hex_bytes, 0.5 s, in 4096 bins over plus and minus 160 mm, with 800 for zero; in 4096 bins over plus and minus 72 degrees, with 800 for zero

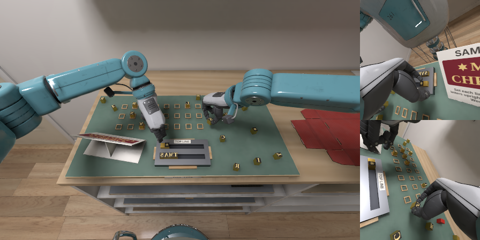R 110 439 354, 3 100 -3, -61 4 79, 5, tips 15 31 124, 16 59 125, 7 44 71. L -80 434 284, -1 100 1, -58 -1 81, 19, tips 15 -23 124, 16 -71 126, 6 -43 73. Base. Head 0 52. Camera 519, 0 78 62, 100 0 0

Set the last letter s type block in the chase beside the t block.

A3A78D7DD9727423C6FFF8008008008008008008018027C48EAC9F81178F837397CDD800800800800800800800800800800800800800800
